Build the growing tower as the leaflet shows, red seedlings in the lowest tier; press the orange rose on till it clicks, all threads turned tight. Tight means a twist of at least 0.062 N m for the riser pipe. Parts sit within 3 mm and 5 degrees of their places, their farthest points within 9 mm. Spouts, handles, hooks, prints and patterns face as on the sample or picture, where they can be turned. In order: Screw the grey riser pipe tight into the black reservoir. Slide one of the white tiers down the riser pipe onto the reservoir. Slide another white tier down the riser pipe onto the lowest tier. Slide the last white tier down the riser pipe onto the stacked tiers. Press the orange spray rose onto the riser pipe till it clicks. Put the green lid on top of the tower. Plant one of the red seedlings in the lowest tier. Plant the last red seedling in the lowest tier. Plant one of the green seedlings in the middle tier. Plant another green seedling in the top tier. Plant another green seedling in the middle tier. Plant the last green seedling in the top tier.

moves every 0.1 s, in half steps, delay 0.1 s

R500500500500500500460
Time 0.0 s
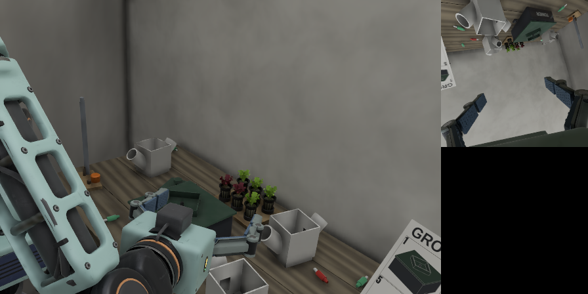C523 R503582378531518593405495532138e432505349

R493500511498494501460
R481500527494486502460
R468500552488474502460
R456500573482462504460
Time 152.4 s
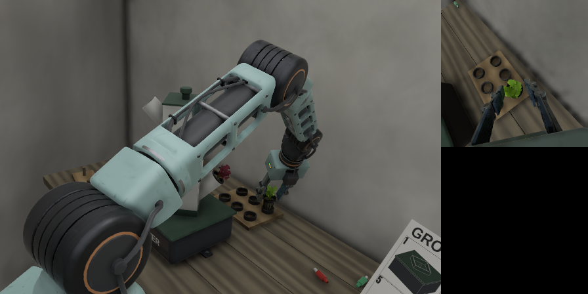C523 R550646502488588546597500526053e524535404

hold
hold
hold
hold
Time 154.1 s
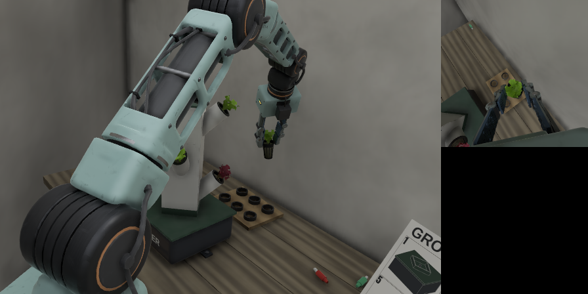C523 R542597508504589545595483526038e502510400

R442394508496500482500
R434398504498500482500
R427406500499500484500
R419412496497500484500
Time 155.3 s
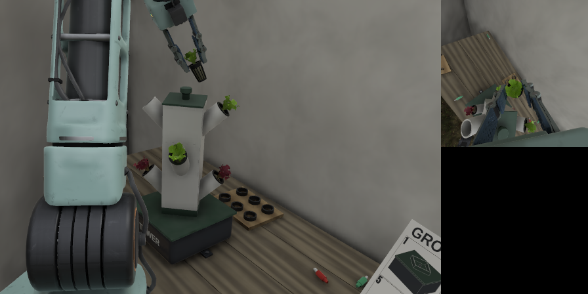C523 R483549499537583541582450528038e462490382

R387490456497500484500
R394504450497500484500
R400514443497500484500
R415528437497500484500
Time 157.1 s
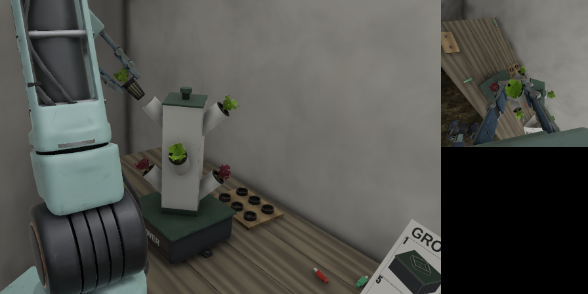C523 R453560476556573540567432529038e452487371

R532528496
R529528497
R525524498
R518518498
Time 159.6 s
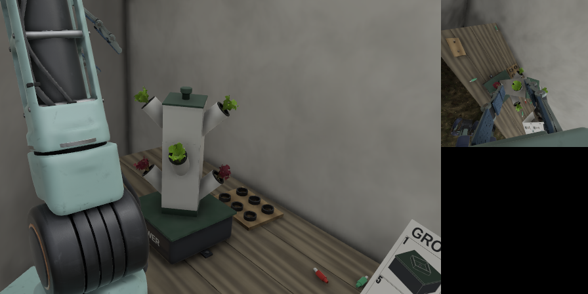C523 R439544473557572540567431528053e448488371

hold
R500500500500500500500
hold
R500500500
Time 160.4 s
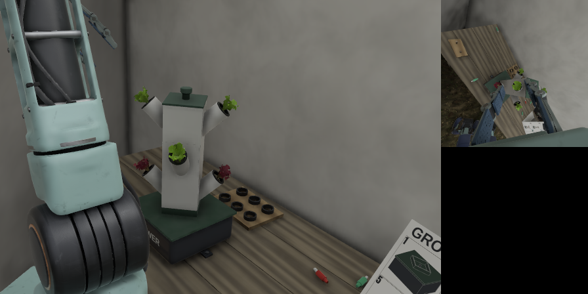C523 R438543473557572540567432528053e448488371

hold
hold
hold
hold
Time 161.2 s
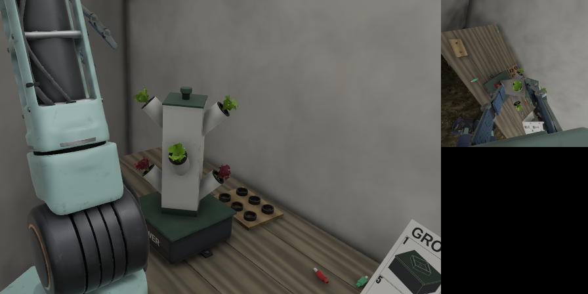C523 R438543473557572540567432528053e448488371

done
